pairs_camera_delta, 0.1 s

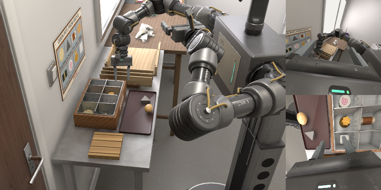R -112 -91 1712, 0 93 36, -100 2 -6, 55. L 133 -264 1177, -25 -51 82, 97 -12 22, 110. Base. Camera 1068, 1 -81 -58

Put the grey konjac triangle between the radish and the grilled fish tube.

R: position x=+43 y=+19 z=-2 rotation rx=+0.4 ry=-6.9 rz=-5.8 grip=+1 | L: position x=+0 y=+0 z=+0 | base forward=+0 left=+0 turn_left=+0.0
